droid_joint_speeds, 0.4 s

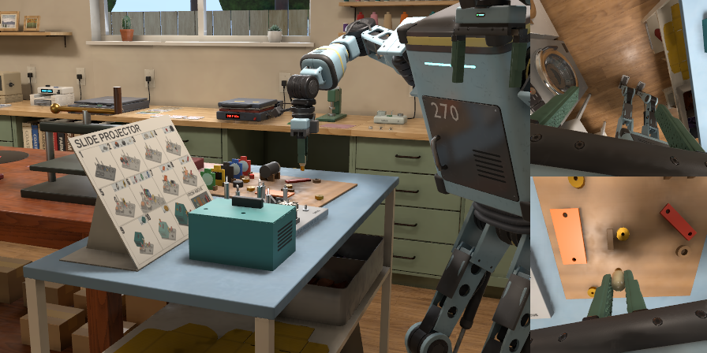R joints 66 108 -70 130 85 -64 -113, 258 -485 910, -1 0 -100, -66 -75 0, 17. L joints 143 67 -86 122 -59 111 -110, 333 313 1198, 0 0 -100, 15 -99 0, 110. Torso joints 457. Base. Camera 1175 1206 1282, -42 -88 -22, -90 43 0

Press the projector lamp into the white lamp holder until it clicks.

[0.09, -0.76, 0.44, -0.11, -0.09, -0.69, 0.61, 1.00, 0.00, 0.00, 0.00, 0.00, 0.00, 0.00, 0.00, 0.00, 0.000, 0.000, 0.000, 0.000]
